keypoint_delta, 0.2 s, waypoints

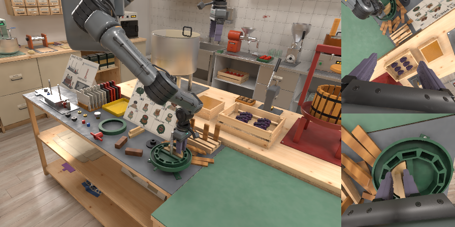R 92 720 986, -1 100 0, -63 -1 -78, 26. L 220 181 1163, 0 100 0, -9 0 100, 94. Base. Camera 817, 3 46 89, 100 -5 0

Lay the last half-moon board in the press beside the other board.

R500461500505500506497500496 L500500499 B500500500
